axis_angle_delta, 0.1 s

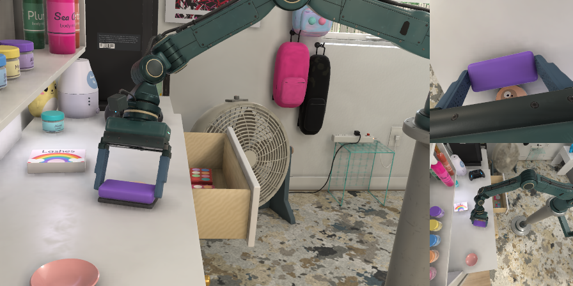R 637 46 807, 15 48 -86, 95 -30 0, 99. Camera 622 826 1163, -16 -93 -32, -99 15 7

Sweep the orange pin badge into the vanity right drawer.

position: -1.9 -5.9 0.0; rotation: -0.21 0.21 -0.95 0.3; gripper: 8.9
